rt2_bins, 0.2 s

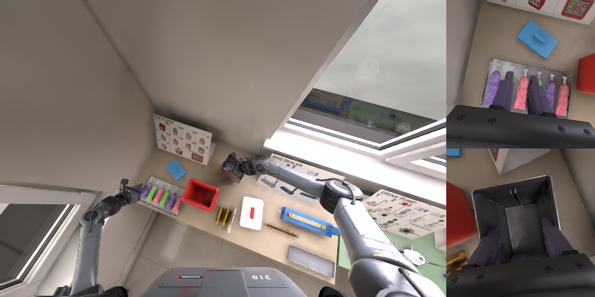R 446 -66 197, 24 34 -91, 83 -56 0, 67. L 321 469 208, 50 -18 -85, -34 -94 0, 26. Base. Head 0 69. Camera 216 0 1103, 36 0 -93, 0 -100 0

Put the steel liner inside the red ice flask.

0 118 141 161 129 128 133 0 128 128 128 128 128 128 185 128 128 128 128 128
